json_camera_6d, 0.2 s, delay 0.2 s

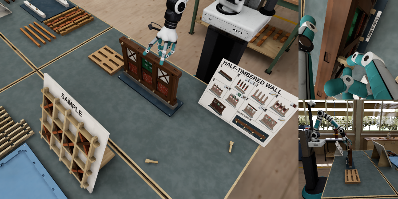R 68 -231 1045, -21 77 60, 96 4 29, 69, tips 0 -94 145, 11 -5 144, -13 -16 94, -9 10 145, -103 -34 136. Base. Camera 1007, -1 -59 -81
{"arm": {"position": [0.068, -0.231, 1.045], "rotation": [-0.199, -0.638, 0.744, 0.957, 0.035, 0.287], "gripper": 0.069, "thumb": [0.000, -0.094, 0.145], "index": [0.011, -0.005, 0.144], "middle": [-0.013, -0.016, 0.094], "ring": [-0.009, 0.010, 0.145], "little": [-0.103, -0.034, 0.136]}, "base": [0.000, 0.000, 0.000]}

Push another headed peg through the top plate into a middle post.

{"arm": {"position": [0.056, -0.221, 1.038], "rotation": [-0.199, -0.637, 0.744, 0.957, 0.036, 0.287], "gripper": 0.054, "thumb": [0.000, -0.094, 0.145], "index": [0.001, 0.000, 0.138], "middle": [-0.013, -0.017, 0.094], "ring": [-0.001, 0.003, 0.139], "little": [-0.103, -0.033, 0.136]}, "base": [0.000, 0.000, 0.000]}
